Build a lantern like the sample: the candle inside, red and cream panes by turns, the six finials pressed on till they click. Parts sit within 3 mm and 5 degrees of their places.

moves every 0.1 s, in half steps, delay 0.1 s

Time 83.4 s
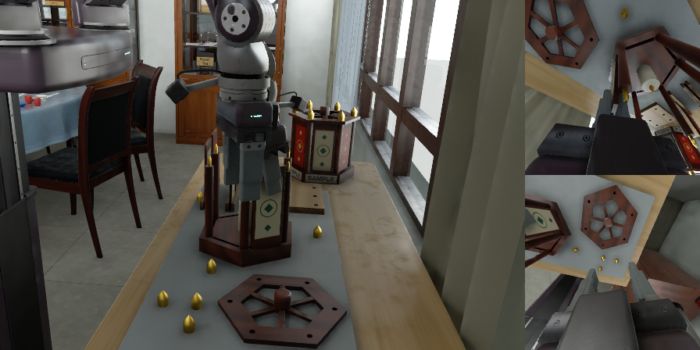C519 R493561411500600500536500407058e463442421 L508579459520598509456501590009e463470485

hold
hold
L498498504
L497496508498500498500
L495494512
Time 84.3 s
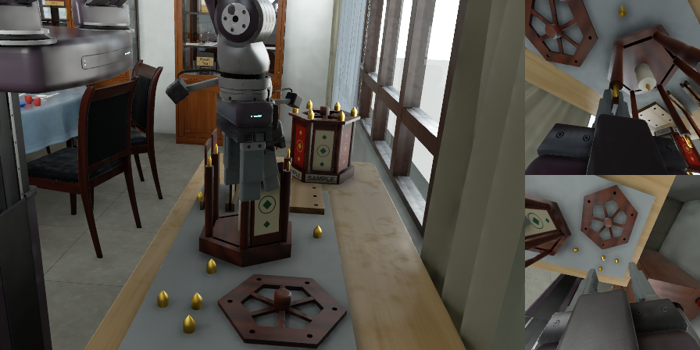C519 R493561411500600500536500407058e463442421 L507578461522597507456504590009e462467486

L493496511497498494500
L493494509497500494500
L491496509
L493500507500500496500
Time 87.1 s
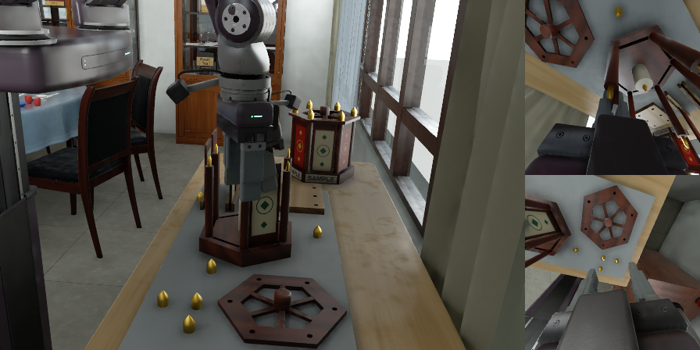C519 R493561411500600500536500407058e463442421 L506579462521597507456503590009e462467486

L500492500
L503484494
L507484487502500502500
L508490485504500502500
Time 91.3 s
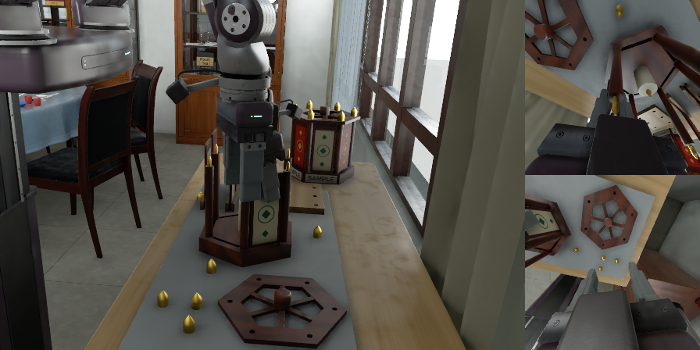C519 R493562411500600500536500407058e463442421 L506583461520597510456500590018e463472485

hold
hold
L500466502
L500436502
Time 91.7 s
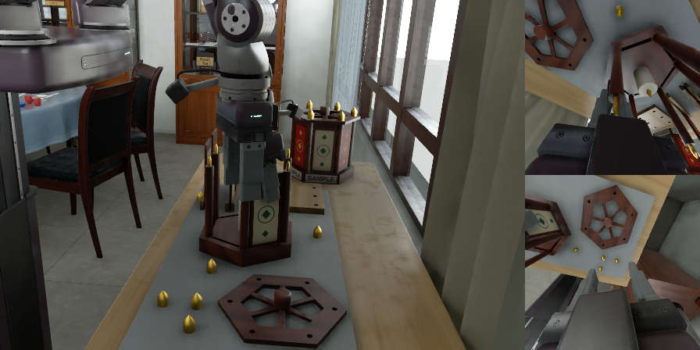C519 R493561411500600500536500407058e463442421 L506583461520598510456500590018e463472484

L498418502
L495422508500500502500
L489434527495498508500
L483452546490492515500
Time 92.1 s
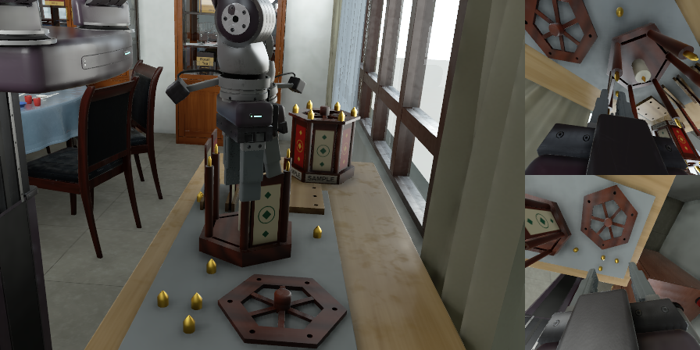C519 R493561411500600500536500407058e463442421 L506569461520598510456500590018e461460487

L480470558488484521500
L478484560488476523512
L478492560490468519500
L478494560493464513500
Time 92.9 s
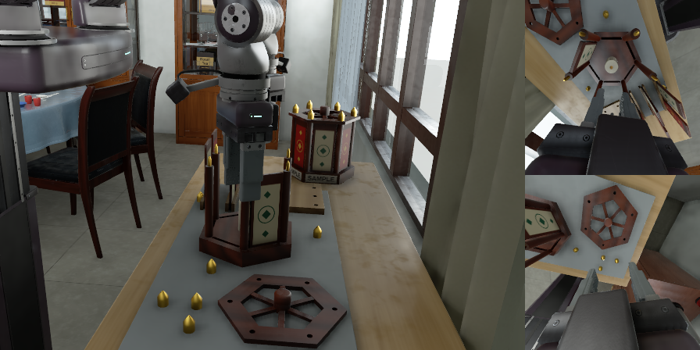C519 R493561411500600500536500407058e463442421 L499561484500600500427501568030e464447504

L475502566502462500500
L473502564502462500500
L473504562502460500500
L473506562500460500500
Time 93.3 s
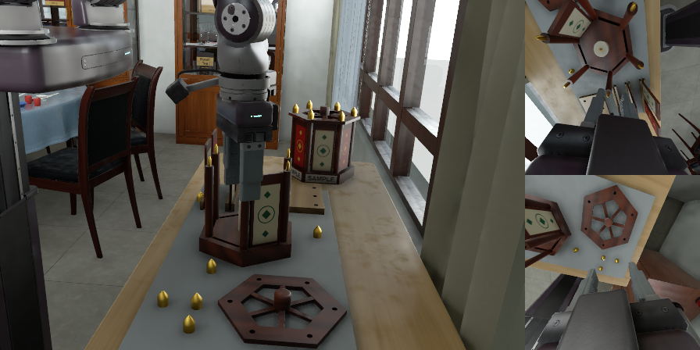C519 R493561411500600500536500407058e463442421 L494562497500600500411501546030e463443511

L473510564500462500500
L475514564502464500500
L476522572502468500500
L480530578500474500500
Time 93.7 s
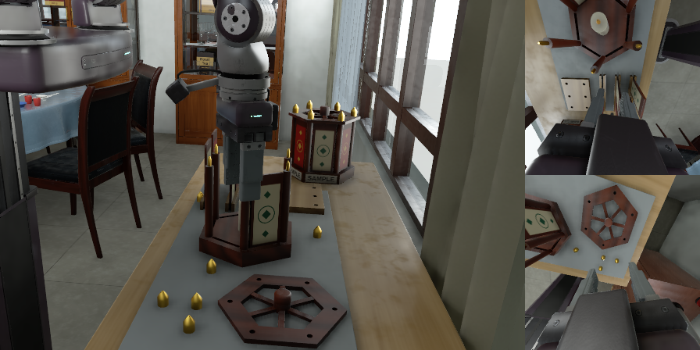C519 R493561411500600500536500407058e463442421 L490564508501600499403501522030e464442518

L485532569500486500500
L489530551
L493518527
L495508510
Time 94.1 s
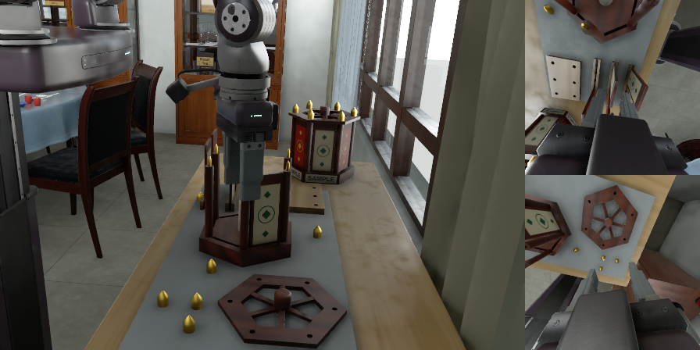C519 R493561412500600500536500407058e463442421 L487570524500600499400500507030e467446527

L498502502
hold
hold
hold
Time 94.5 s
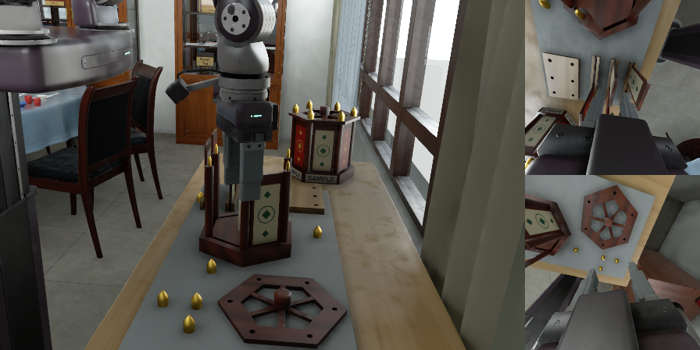C519 R493561411500600500536500407058e463442421 L486572525500600500400500507030e468447527

L498518498500498498500
L496538496
L496554498
L498558500
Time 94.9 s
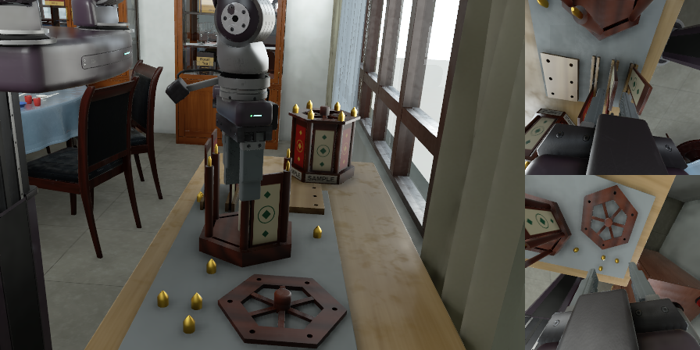C519 R493561412500600500536500407058e463442421 L486576524501600500400501507030e470451527

L498552502
L498538502
L498520502
hold
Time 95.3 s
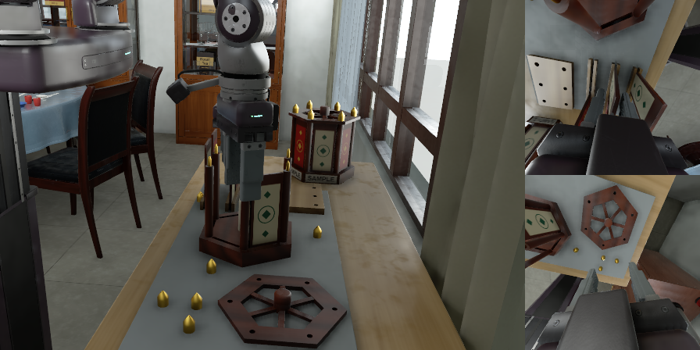C519 R493561411500600500536500407058e463442421 L486587524501600500400501507030e474460526

hold
L498498500500498500470
hold
L498498502500500500500
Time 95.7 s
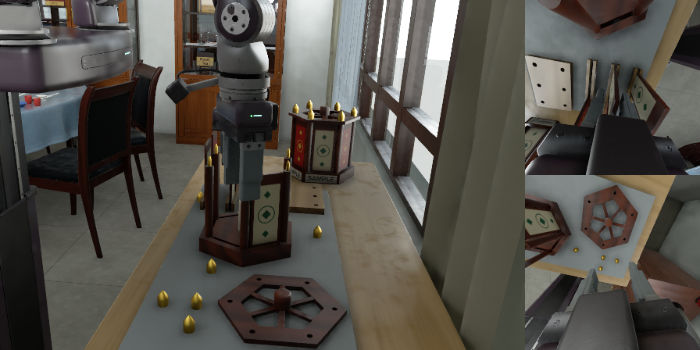C519 R493561411500600500536500407058e463442421 L486588524501600500400501506030e474461526

hold
hold
hold
L500476500
L500454498
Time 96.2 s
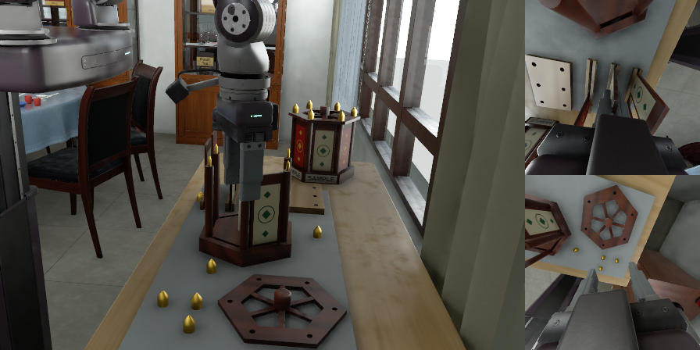C519 R493561411500600500536500407058e463442421 L486587524501600500400501506009e474461526

L509444489500498498500
L520450480500492498500
L527462473500480500500
L531474469500468502500
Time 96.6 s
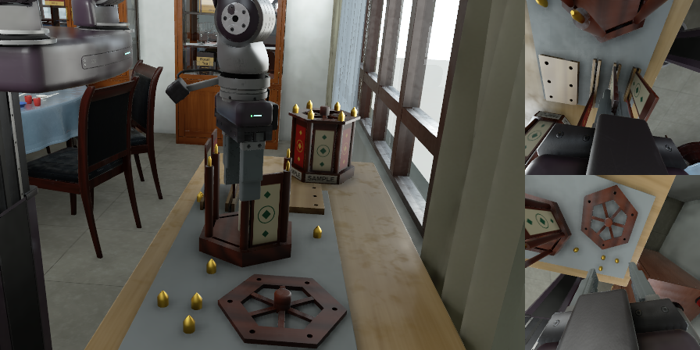C519 R493561412500600500536500407058e463442421 L488579523501600500400501505009e471453525

L531482471500462502500
L529484473498460500500
L527486473498460500500
L527488473500460500500
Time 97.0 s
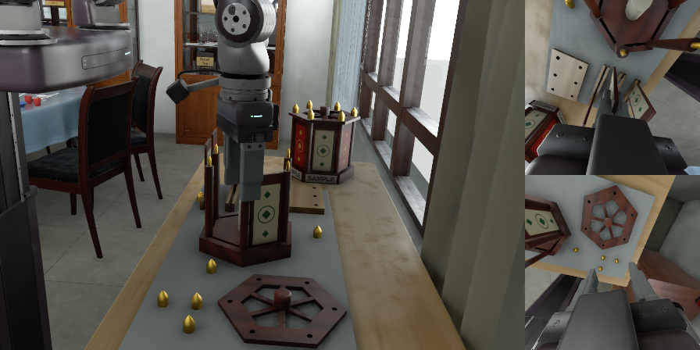C519 R493562411500600500536500407058e463442421 L495574516500600500402500478009e470451521

L527490473500460500500
L527492473500462500500
L529494473498462500500
L527496471498460498500
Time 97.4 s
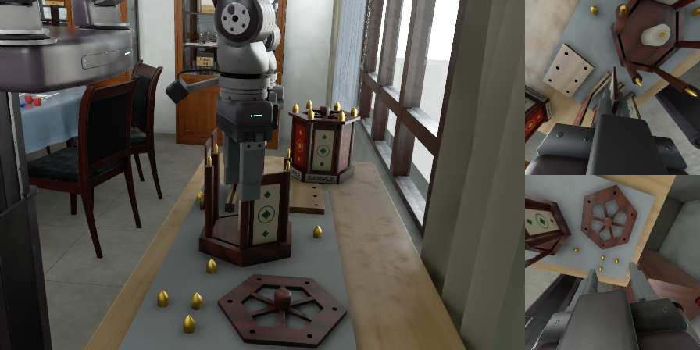C519 R493561411500600500536500407058e463442421 L500572511500600500411500455009e471452518

L525498469500460498500
L522502468500460500500
L518508462500462500500
L513514457500464498500
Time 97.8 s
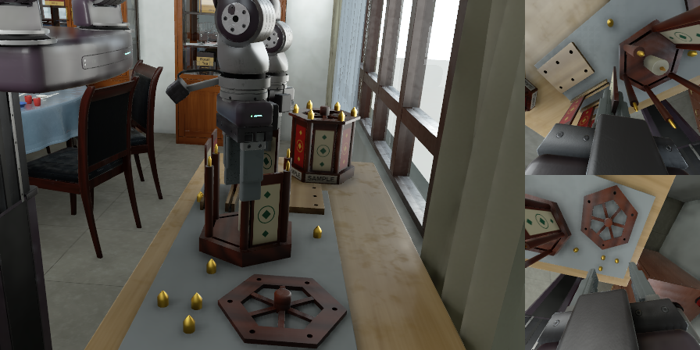C519 R493561411500600500536500407058e463442421 L507572503500600500430500428009e473454514

L506524458500476496500
L500530464
L496524477
L499510494498498500500
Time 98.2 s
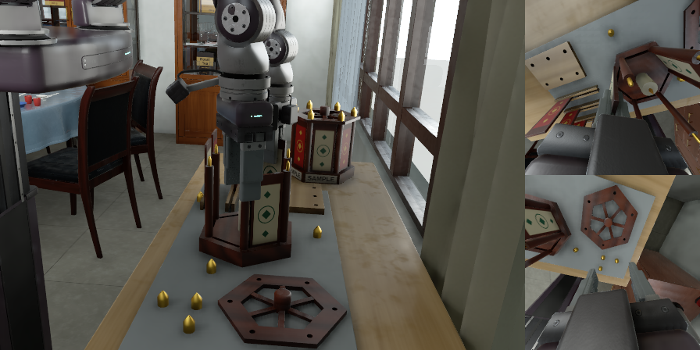C519 R493561411500600500536500407058e463442421 L508577495501600501444502417009e474460508

L498502502
hold
hold
hold
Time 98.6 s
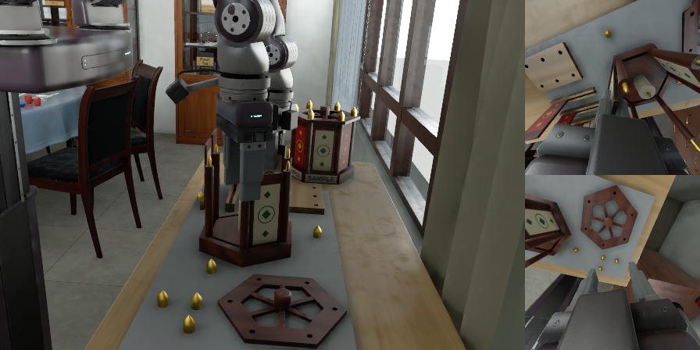C519 R493561411500600500536500407058e463442421 L508578493501600500445501417009e474461508

hold
L498500500502500498500
L494500497504500496500
L492500495504502496500
L493500493504502496500
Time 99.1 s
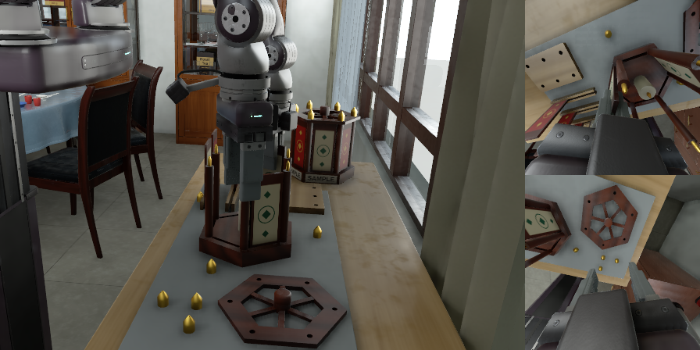C519 R493561411500600500536500407058e463442421 L508579493502600502445503417009e473462507

L493502493505500494500
L490502495505500494500
L490500495503500492500
L490498495503500492500
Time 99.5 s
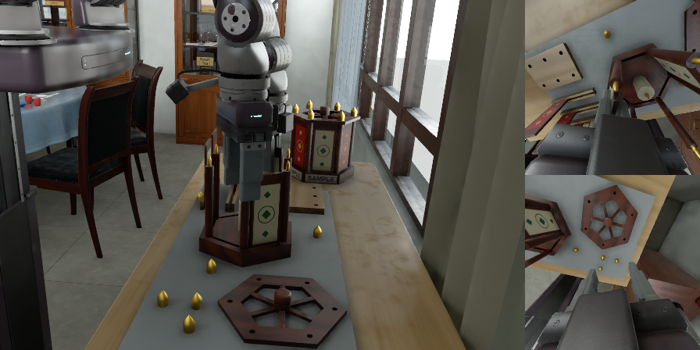C519 R493561411500600500536500407058e463442421 L507579492505600505444507417009e472462504

L490500497503500494500
L494502499
L494506501
L494504499
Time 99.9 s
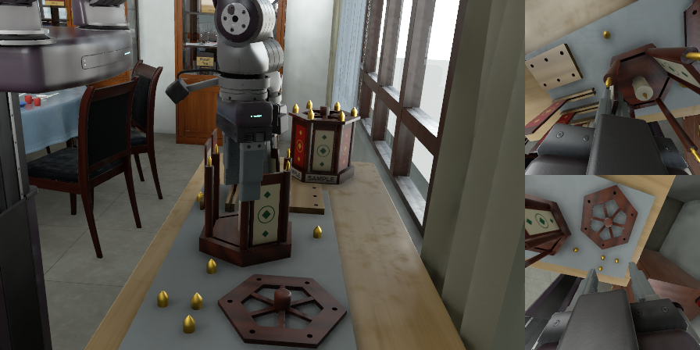C519 R493561411500600500536500407058e463442421 L506579490509599507445511417009e470462502

L492502499498500498500
L492502497
L490502497
L490502497498500500500
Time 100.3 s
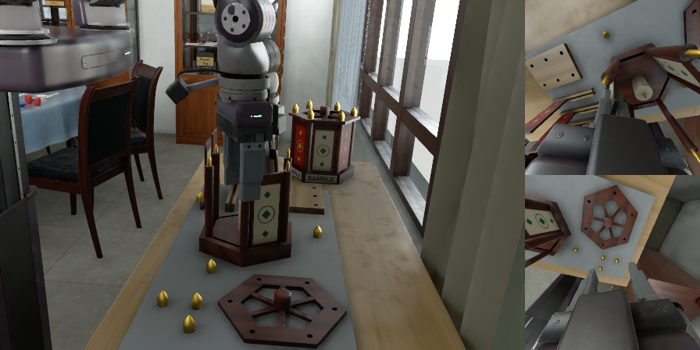C519 R493561411500600500536500407058e463442421 L505580490511599507445512418009e469462502

L492502499
L494500501
L496502504498500504500
L500504504497500506500
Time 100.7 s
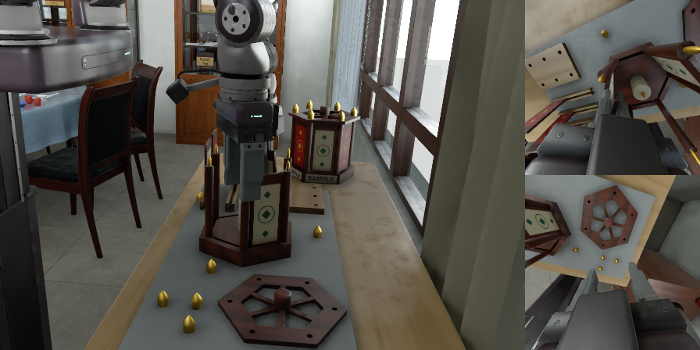C519 R493562411500600500536500407058e463442421 L504580489511599507445512418009e469462502

L502504504497500508500
L504506504497500508500
L506506505
L506506505497500506500
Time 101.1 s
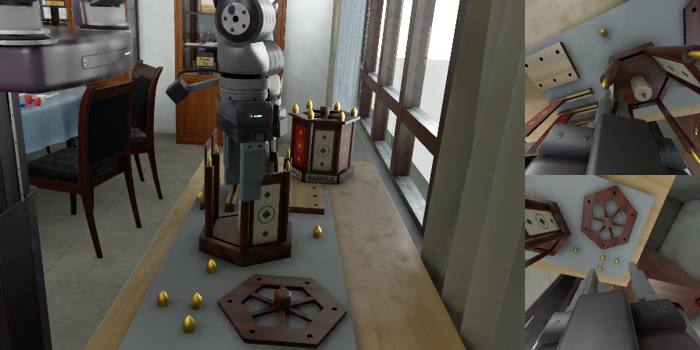C519 R493561411500600500536500407058e463442421 L505581490507600505444508417009e471463502

L506504505497500506500
L503504506496500504500
L503506506494500501500
L503506508494500503500
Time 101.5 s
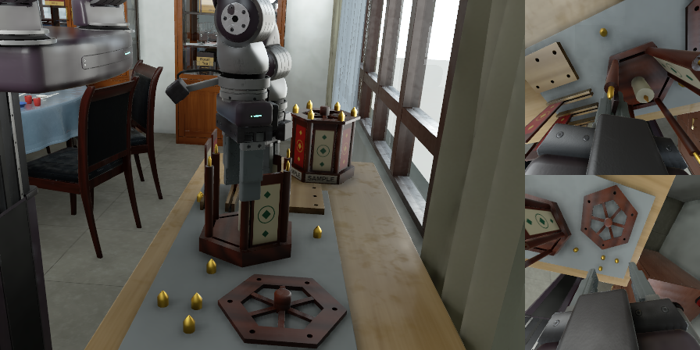C519 R493561411500600500536500407058e463442421 L506583491503600503444505417009e473465504

L501504506496500504510
L500502504498500502509
hold
hold
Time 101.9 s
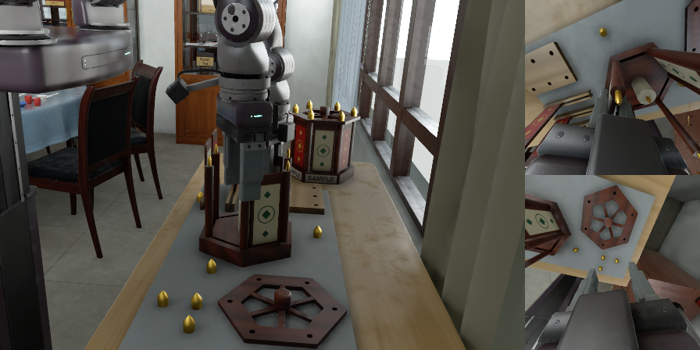C519 R493561411500600500536500407058e463442421 L507584491501600500444501417018e475466506

hold
hold
L498466502
L498434502
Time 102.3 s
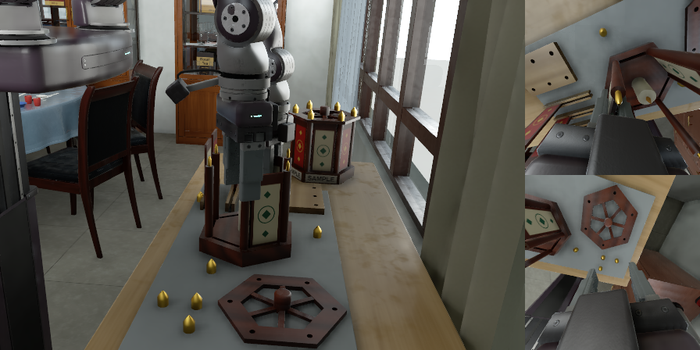C519 R493561411500600500536500407058e463442421 L507584491501600500444501417018e475466506

L496416502
L491418505502502500500
L478430518502508502500
L463448530500516502500
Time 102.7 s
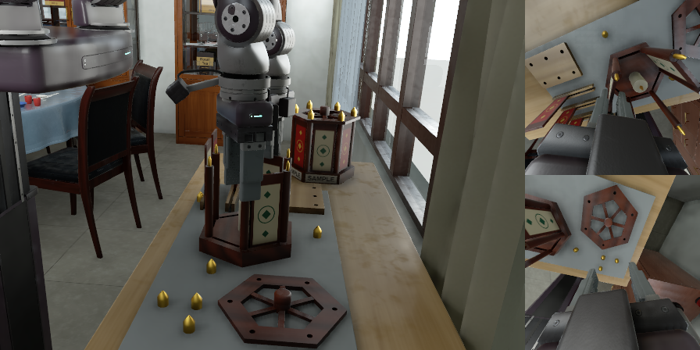C519 R493561411500600500536500407058e463442421 L507569492502600500444501417018e470454507

L456470536500528502500
L456486536500536502512
L458494536502538502500
L458498536502538502500
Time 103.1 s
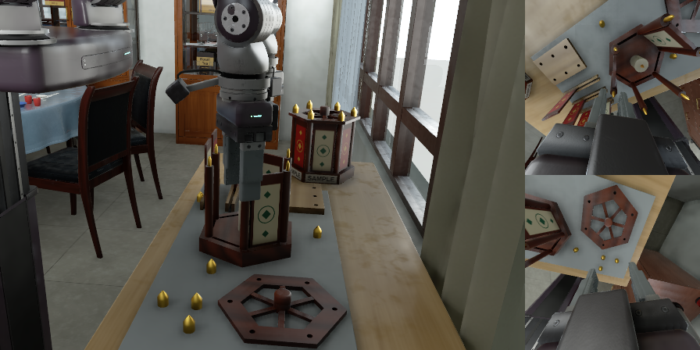C519 R493561411500600500536500407058e463442421 L499562498501600500430501429031e465445512

L460502534500540500500
L462506534500540500500
Re500504500 L462508536500540500500e503494512
L462510536500538502500
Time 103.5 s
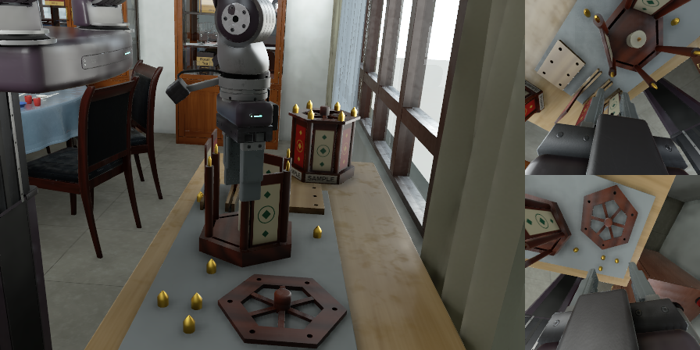C519 R493561411500600500536500407058e463442421 L491563505501600500413501451030e463442515

L462512534500538502500
L464512534502538500500
L462512536502540500500
L462512536500538500500
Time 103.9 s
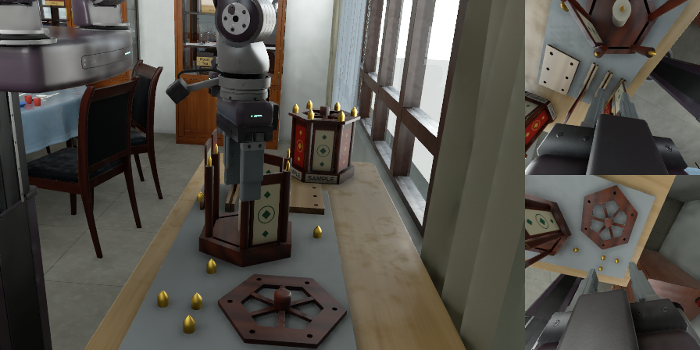C519 R493561411500600500536500407058e463442421 L485565511500600500403500474030e464442518

L458514540500536500500
L453516545500532500500
Re504502500 L455518543500520500500e485514529
Re504500500 L462516536e471518529
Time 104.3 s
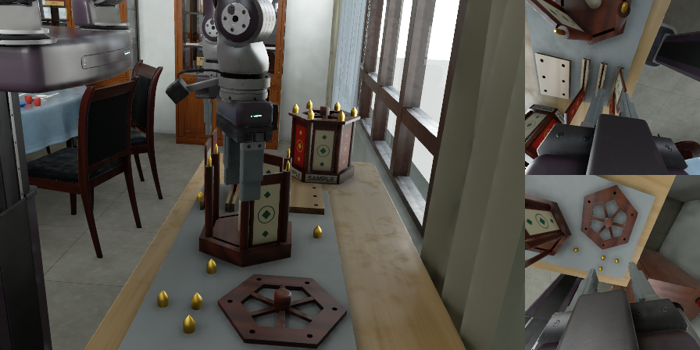C519 R493561411500600500536500407058e463442421 L476569520500600500400500504030e464443523

Re504500500 L476510522e474514517
L489504509e489506507
Le498502500
hold
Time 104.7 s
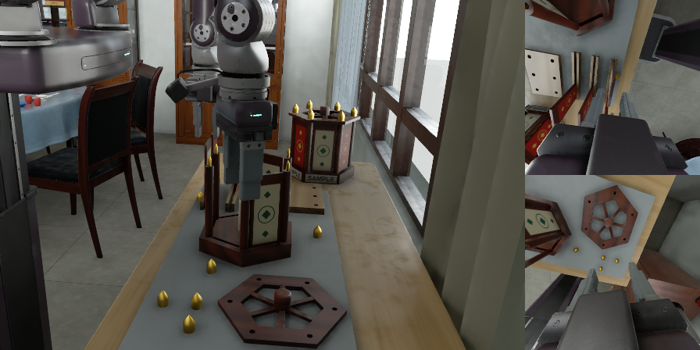C519 R493561412500600500536500407058e463442421 L470572525501600500400501507030e461445527

hold
hold
L500518500
L502540498
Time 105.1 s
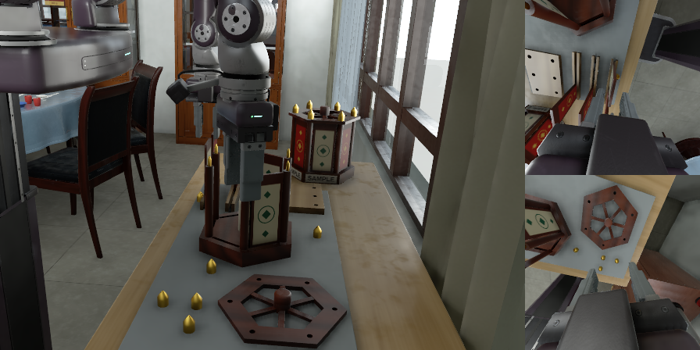C519 R493562411500600500536500407058e463442421 L471572525500600500400500507030e460445527

L502556498
L500560500
L498552502
L496538502
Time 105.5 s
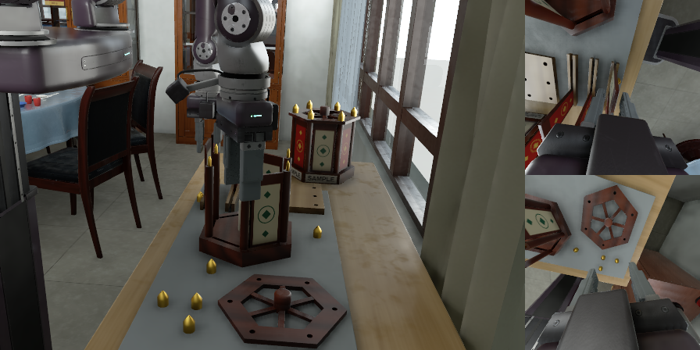C519 R493561411500600500536500407058e463442421 L472582525500600500400500507030e462456526

L498520502
hold
hold
L498498500500502498470
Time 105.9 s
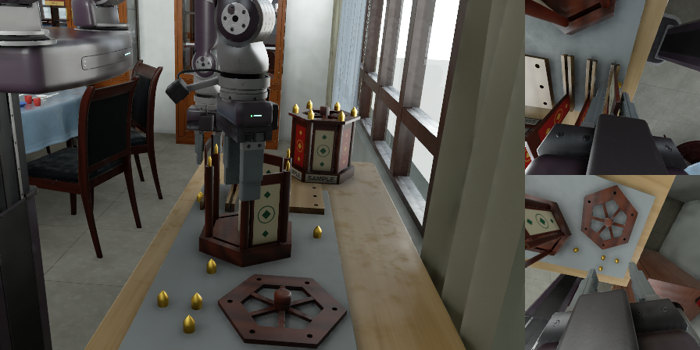C519 R493561411500600500536500407058e463442421 L471588525500600500400500507030e461462527

hold
L498498502500500500500
hold
hold
